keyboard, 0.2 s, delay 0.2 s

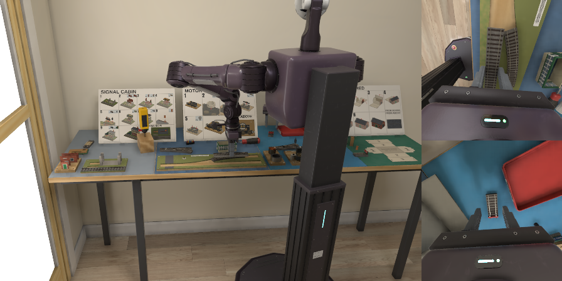R 366 735 1935, 0 100 0, 98 0 -21, 48. L 108 723 1532, 1 100 -1, -10 1 100, 29. Base. Camera 792, 1 40 92, 100 -1 0

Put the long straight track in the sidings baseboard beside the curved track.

L> f2 x29
